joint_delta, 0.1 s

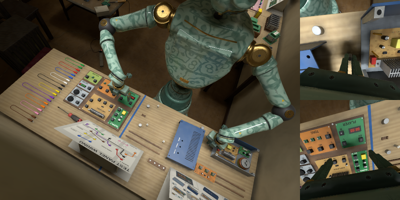R joints 56 62 -75 110 95 -93 76, 394 -313 130, 0 1 -100, 0 100 1, 110. L joints 45 60 -80 102 79 -75 50, 360 333 25, 1 0 -100, 31 95 0, 11. Torso joints 397. Base. Camera 767 -8 1034, -43 -13 -89, -46 88 10

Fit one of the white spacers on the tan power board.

L505509502514508491505489 B500500500
